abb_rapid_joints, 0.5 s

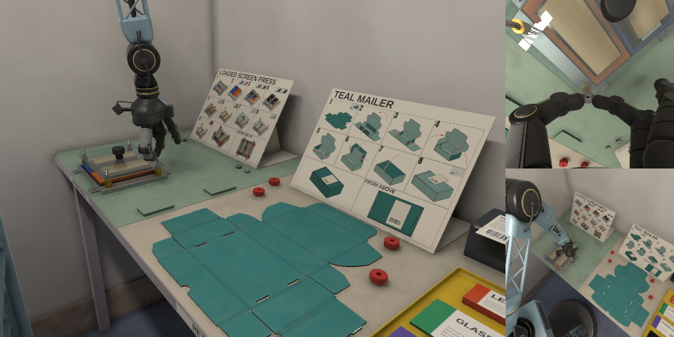R joints 47 52 -1 119 41 4 -64, 452 -405 74, 10 -4 -99, 91 -40 11, 11, tips 0 -20 158, 30 110 168, 0 14 160, -30 110 168. Torso joints 688. Base. Camera -603 -370 435, 89 -28 -37, -29 -96 1
MoveAbsJ [46.5,52.5,-0.7,118.6,41.2,4.5,-63.9], vmax, fine, tool0;
g_MoveTo 10.9;
Set_thumb [0.0,-20.5,157.7];
Set_index [30.3,109.7,168.0];
Set_middle [0.0,13.7,160.3];
Set_ring [-30.3,110.0,168.2];
Set_torso [687.6];
Set_base [0.0,0.0,0.0];

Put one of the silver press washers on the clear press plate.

MoveAbsJ [47.6,53.9,0.3,117.8,40.9,3.4,-64.2], vmax, fine, tool0;
g_MoveTo 0.0;
Set_thumb [0.0,-19.0,157.2];
Set_index [30.3,112.1,166.4];
Set_middle [0.0,10.5,159.0];
Set_ring [-30.3,112.3,166.7];
Set_base [0.1,0.0,0.0];
